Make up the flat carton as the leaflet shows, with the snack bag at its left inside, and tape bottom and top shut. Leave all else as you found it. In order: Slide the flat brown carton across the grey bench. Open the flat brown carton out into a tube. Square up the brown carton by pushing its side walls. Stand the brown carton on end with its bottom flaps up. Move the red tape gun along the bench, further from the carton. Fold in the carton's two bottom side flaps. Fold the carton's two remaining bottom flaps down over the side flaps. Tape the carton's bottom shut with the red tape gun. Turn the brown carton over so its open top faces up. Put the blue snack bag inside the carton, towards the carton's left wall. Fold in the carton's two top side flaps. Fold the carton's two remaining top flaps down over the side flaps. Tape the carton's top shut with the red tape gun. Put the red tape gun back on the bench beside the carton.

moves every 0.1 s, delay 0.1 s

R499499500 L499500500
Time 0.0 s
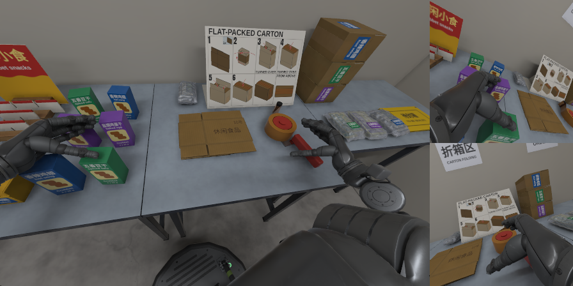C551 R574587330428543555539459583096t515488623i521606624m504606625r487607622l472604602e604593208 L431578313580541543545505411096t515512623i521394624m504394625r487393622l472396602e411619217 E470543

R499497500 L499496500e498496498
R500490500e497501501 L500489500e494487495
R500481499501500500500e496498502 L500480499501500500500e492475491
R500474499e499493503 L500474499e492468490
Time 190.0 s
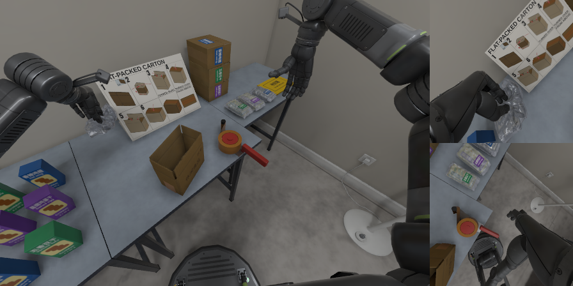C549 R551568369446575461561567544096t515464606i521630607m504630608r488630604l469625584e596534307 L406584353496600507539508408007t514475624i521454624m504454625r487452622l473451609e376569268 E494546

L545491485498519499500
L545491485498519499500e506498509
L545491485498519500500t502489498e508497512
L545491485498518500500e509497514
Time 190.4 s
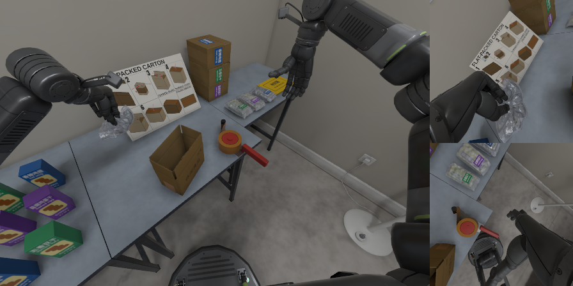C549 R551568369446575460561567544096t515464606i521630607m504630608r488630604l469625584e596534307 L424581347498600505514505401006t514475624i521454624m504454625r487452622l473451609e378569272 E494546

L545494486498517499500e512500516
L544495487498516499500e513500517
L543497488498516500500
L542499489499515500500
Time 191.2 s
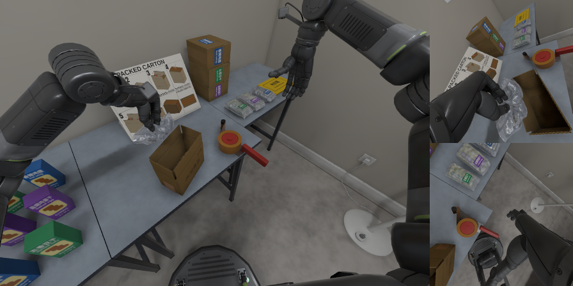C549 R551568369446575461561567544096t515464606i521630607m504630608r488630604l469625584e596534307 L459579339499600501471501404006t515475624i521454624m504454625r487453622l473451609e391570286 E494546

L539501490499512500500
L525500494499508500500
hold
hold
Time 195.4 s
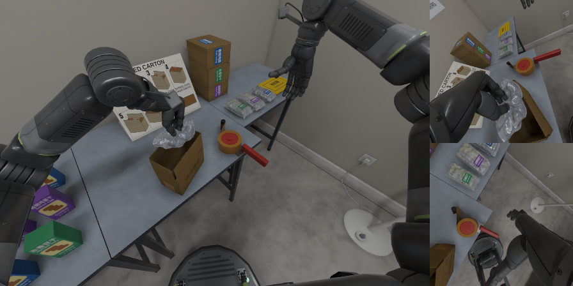C549 R551568369446575461560567544096t515464606i521630607m504630608r488630604l469625584e595534307 L472581336500600500458500409005t515474624i521454624m504454625r487453622l473451609e397570290 E494546

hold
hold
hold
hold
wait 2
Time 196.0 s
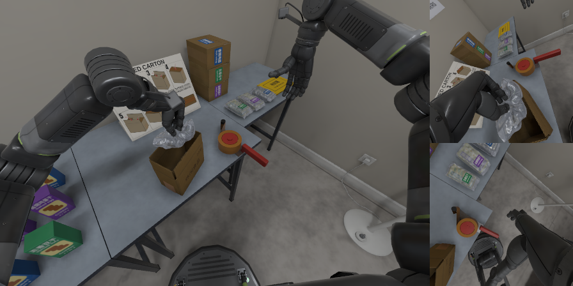C549 R551568369446575461560567544096t515464606i521630607m504630608r488630604l469625584e595534307 L472581336500600500458500409005t515474624i521454624m504454625r487453622l473451609e397570290 E494546

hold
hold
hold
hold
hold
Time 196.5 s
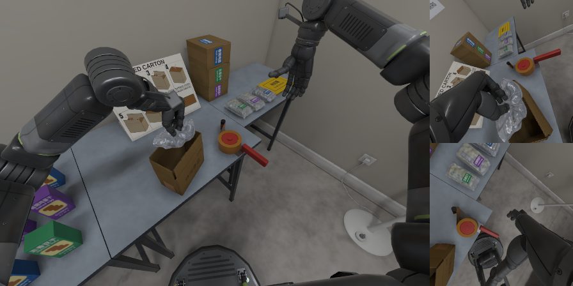C549 R551568369446575461560567544096t515464606i521630607m504630608r488630604l469625584e595534307 L472581336500600500458500409005t515474624i521454624m504454625r487453622l473451609e397570290 E494546

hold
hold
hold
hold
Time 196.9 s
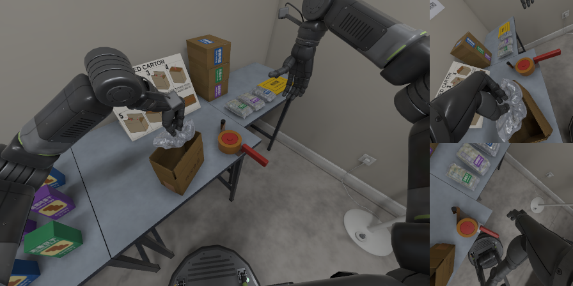C549 R551568369446575461560567544096t515464606i521630607m504630608r488630604l469625584e595534307 L472581336500600500458500409005t515474624i521454624m504454625r487453622l473451609e397570290 E494546

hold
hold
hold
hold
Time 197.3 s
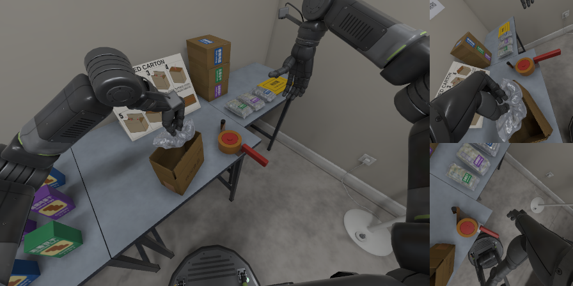C549 R551568369446575461560567544096t515464606i521630607m504630608r488630604l469625584e595534307 L472581336500600500458500409005t515474624i521454624m504454625r487453622l473451609e397570290 E494546

Lt501490498
hold
hold
hold
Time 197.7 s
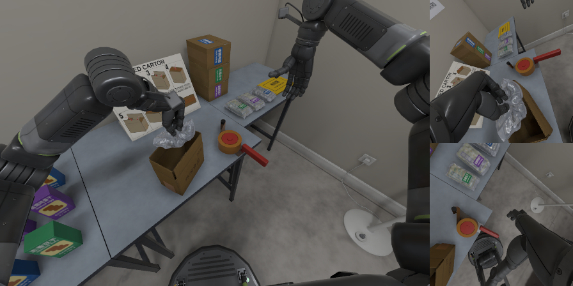C549 R551568369446575461560567544096t515464606i521630607m504630608r488630604l469625584e595534307 L472581336500600500458500409005t514474624i521454624m504454625r487453622l473451609e397570290 E494546

hold
hold
hold
hold
hold
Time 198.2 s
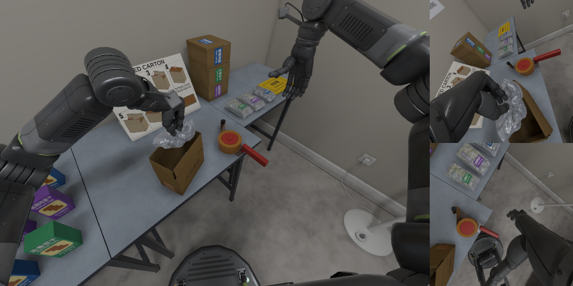C549 R551568369446575461560567544096t515464606i521630607m504630608r488630604l469625584e595534307 L472581336500600500458500409005t514474624i521454624m504454625r487453622l473451609e397570290 E494546

hold
hold
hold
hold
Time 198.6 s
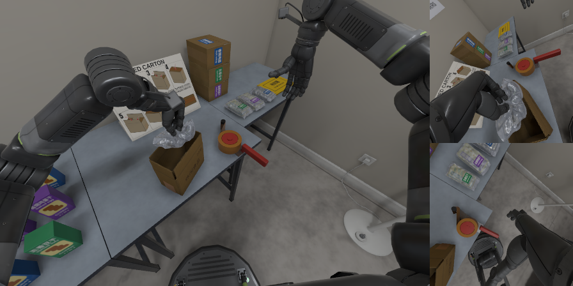C549 R551568369446575461560567544096t515464606i521630607m504630608r488630604l469625584e595534307 L472581336500600500458500409005t514474624i521454624m504454625r487453622l473451609e397570290 E494546

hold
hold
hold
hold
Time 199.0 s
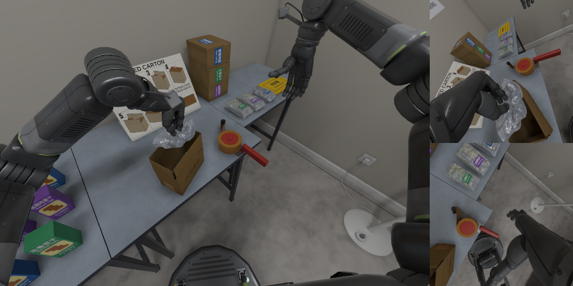C549 R551568369446575461560567544096t515464606i521630607m504630608r488630604l469625584e595534307 L472581336500600500458500409005t514474624i521454624m504454625r487453622l473451609e397570290 E494546

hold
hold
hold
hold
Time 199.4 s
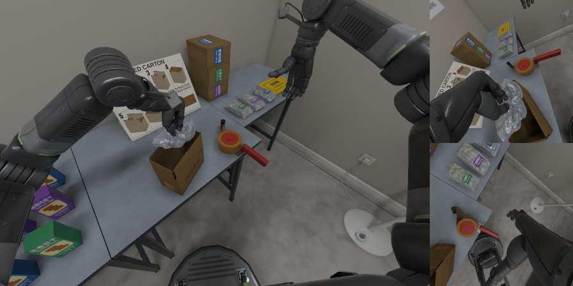C549 R551568369446575461560567544096t515464606i521630607m504630608r488630604l469625584e595534307 L472581336500600500458500409005t514474624i521454624m504454625r487453622l473451609e397570290 E494546

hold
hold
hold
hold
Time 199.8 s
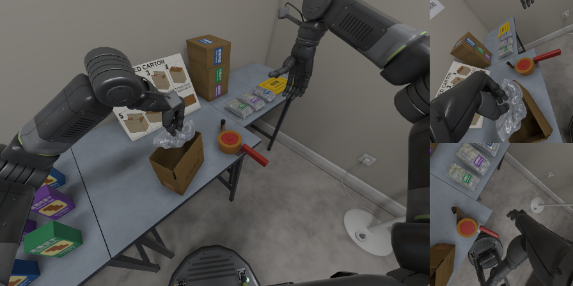C549 R551568369446575461560567544096t515464606i521630607m504630608r488630604l469625584e595534307 L472581336500600500458500409005t514474624i521454624m504454625r487453622l473451609e397570290 E494546

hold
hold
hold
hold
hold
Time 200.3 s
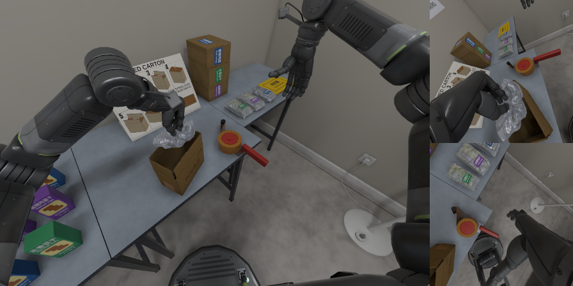C549 R551568369446575461560567544096t515464606i521630607m504630608r488630604l469625584e595534307 L472581336500600500458500409005t514474624i521454624m504454625r487453622l473451609e397570290 E494546

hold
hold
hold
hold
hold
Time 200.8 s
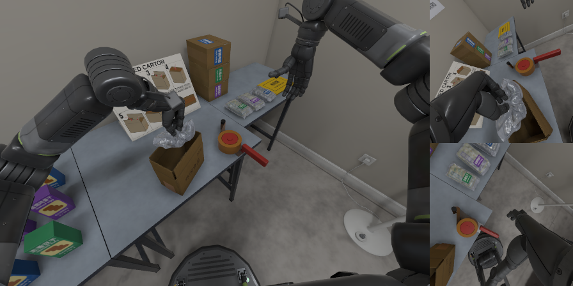C549 R551568369446575461560567544096t515464606i521630607m504630608r488630604l469625584e595534307 L472581336500600500458500409005t514473624i521454624m504454625r487453622l473451609e397570290 E494546

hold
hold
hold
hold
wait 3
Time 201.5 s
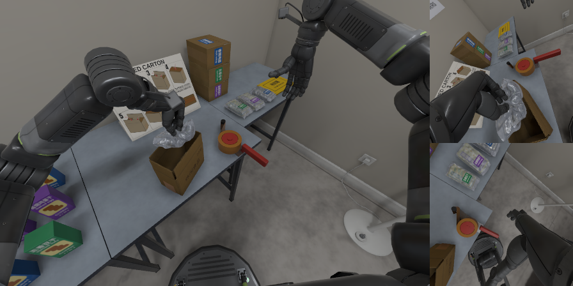C549 R551568369446575461560567544096t515464606i521630607m504630608r488630604l469625584e595534307 L472581336500600500458500409005t514473624i521454624m504454625r487453622l473451609e397570290 E494546

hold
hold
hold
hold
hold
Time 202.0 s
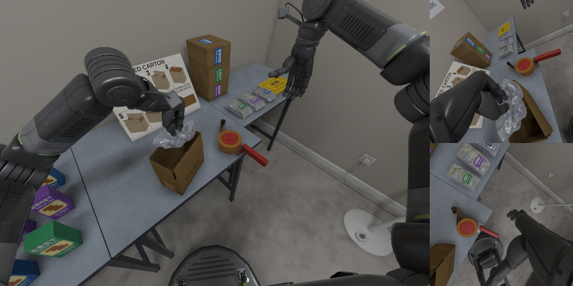C549 R551568369446575461560567544096t515464606i521630607m504630608r488630604l469625584e595534307 L472581336500600500458500409005t514473624i521454624m504454625r487453622l473451609e397570290 E494546

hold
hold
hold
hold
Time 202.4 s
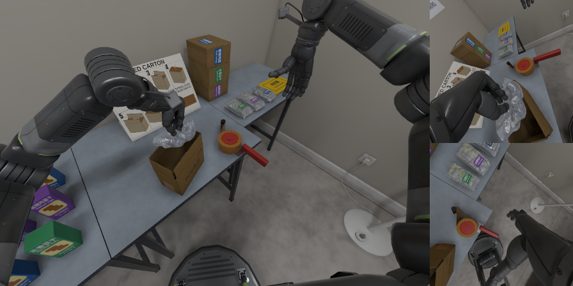C549 R551568369446575461560567544096t515464606i521630607m504630608r488630604l469625584e595534307 L472581336500600500458500409004t514473624i521454624m504454625r487453622l473451609e397570290 E494546

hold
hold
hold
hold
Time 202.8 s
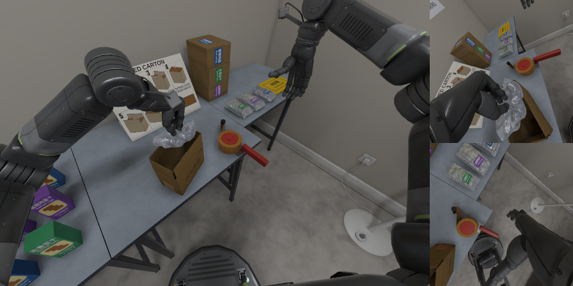C549 R551568369446575461560567544096t515464606i521630607m504630608r488630604l469625584e595534307 L472581336500600500458500409004t514473624i521454624m504454625r487453622l473451609e397570290 E494546

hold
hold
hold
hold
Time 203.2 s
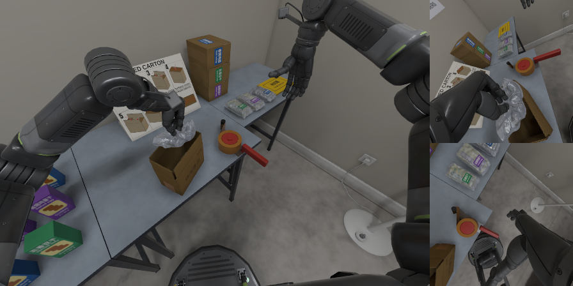C549 R551568369446575461560567544096t515464606i521630607m504630608r488630604l469625584e595534307 L472581336500600500458500409004t514473624i521454624m504454625r487453622l473451609e397570290 E494546

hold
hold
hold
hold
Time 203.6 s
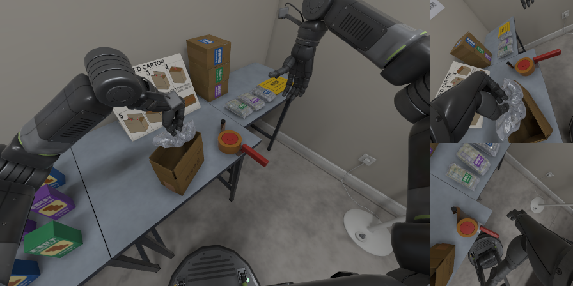C549 R551568369446575461560567544096t515464606i521630607m504630608r488630604l469625584e595534307 L472581336500600500458500409004t514473624i521454624m504454625r487453622l473451609e397570290 E494546

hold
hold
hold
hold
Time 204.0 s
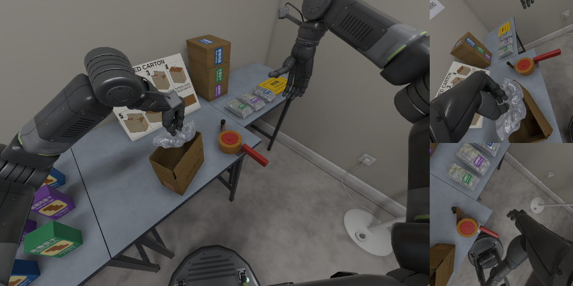C549 R551568369446575461560567544096t515464606i521630607m504630608r488630604l469625584e595534307 L472581336500600500458500409004t514473624i521454624m504454625r487453622l473451609e397570290 E494546

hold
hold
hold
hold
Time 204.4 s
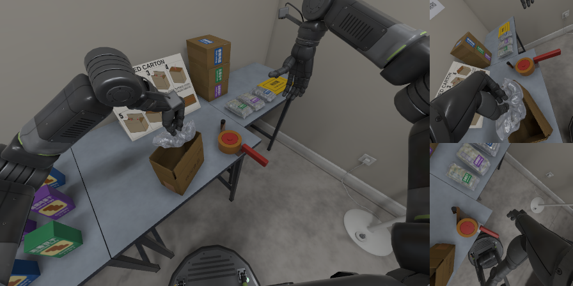C549 R551568369446575461560567544096t515464606i521630607m504630608r488630604l469625584e595534307 L472581336500600500458500409004t514473624i521454624m504454625r487453622l473451609e397570290 E494546

L496503501500493500500
L492507502500487500500
L490509503500484500500
L490509503500485500500
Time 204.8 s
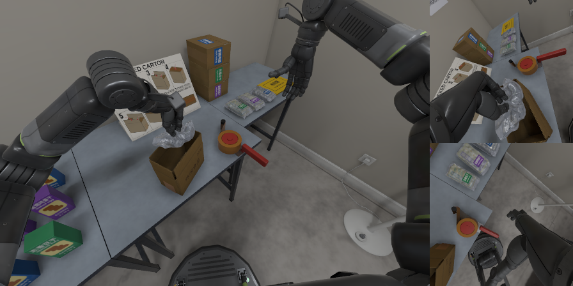C549 R551568369446575461560567544096t515464606i521630607m504630608r488630604l469625584e595534307 L470583336500600500469500405004t514473624i521454624m504454625r487453622l473451609e397571290 E494546

L492513502500488500500
L495517500500493500500
L498521499
L500522498500501500500
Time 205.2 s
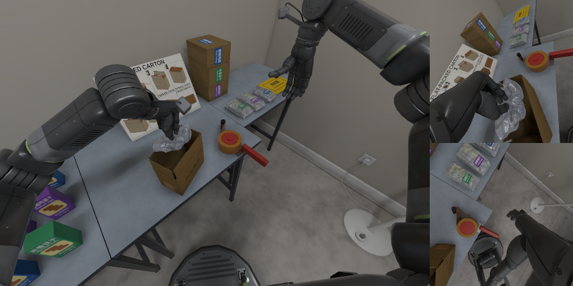C549 R551568369446575461560567544096t515464606i521630607m504630608r488630604l469625584e595534307 L468589337500600500483500401004t514473624i521454624m504454625r487453622l473451609e396575288 E494546

L502522498500503500500
L503523498500505500500e496509492
L504522498501506500500
L505522497501507500500
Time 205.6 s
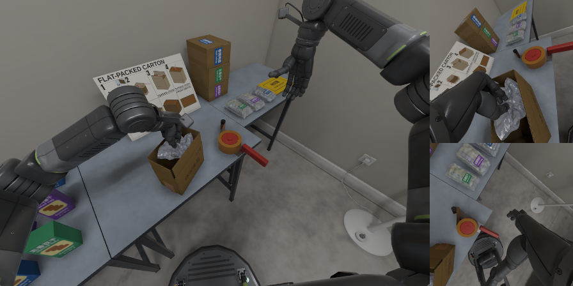C549 R551568369446574461560567544096t515464606i521630607m504630608r488630604l469625584e595534307 L469599337500600500478500402003t515473624i521455624m504454625r487453622l473451609e394579285 E494546

L505523496500507500500
L504524497500507500500
L503526497500507499500
L503528497500507499500
